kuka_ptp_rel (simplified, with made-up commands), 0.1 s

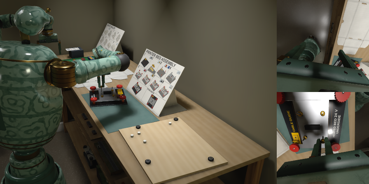R joints 99 20 -95 87 -123 102 -19, 531 -67 71, 0 0 -100, -81 58 0, 13. L joints 142 55 -118 108 148 -109 134, 463 286 239, 0 0 -100, 78 -62 0, 110. Torso joints 261. Base. Camera -659 -1074 720, 78 48 -41, 53 -85 1

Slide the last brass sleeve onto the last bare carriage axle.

R: PTP_REL {A1 -0.14, A2 -0.03, A3 -0.05, A4 -0.06, A5 -0.07, A6 -0.14, A7 0.04}
R: GRIP(0.0)
